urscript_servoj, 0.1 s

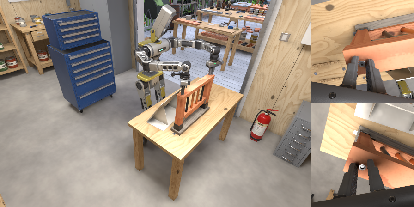R joints 97 35 -86 57 -90 100 166, 572 -294 1097, -1 -1 -100, -58 82 -1, 19. L joints 96 16 -84 54 -90 100 -166, 576 128 1098, 1 1 -100, -41 -91 -1, 16. Torso joints 470. Base. Camera 1201 -1310 1860, -53 60 -59, 74 67 2
servoj([1.6937, 0.6144, -1.5019, 0.9874, -1.5729, 1.7532, 2.9033]) # right
rq_move(210) # right
servoj([1.6806, 0.2828, -1.4696, 0.9471, -1.5772, 1.7402, -2.8982]) # left
rq_move(218) # left
set_torso([0.470])
set_base([0.000, 0.000, 0.0000])

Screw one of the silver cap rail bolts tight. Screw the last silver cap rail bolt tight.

servoj([1.6927, 0.6149, -1.5024, 0.9898, -1.5731, 1.7520, 2.9032]) # right
rq_move(162) # right
servoj([1.6808, 0.2819, -1.4695, 0.9483, -1.5767, 1.7402, -2.8928]) # left
rq_move(161) # left
set_base([0.000, 0.000, 0.0003])
